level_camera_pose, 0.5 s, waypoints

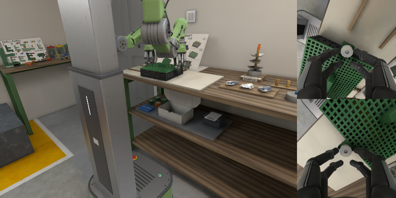R 194 290 1191, 0 100 0, -17 0 99, 36, tips 18 -26 147, 18 26 146, -18 16 144, -18 -16 144. L -3 289 1356, 0 100 0, 28 0 96, 36, tips 19 26 146, 18 -25 146, -18 -16 143, -18 16 144. Base. Camera 1180, -2 40 92, 100 6 0
R548573548500600500483500599036t500500500i500500500m500500500r500500500 L499572589500600500528500596036t500500500i500500500m500500500r500500500 B500500500

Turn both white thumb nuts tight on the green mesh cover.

R546573551500600500407500537036i500501500m500509502r500491502 L498572593500600500428500570035t500499500m500491502r500509502
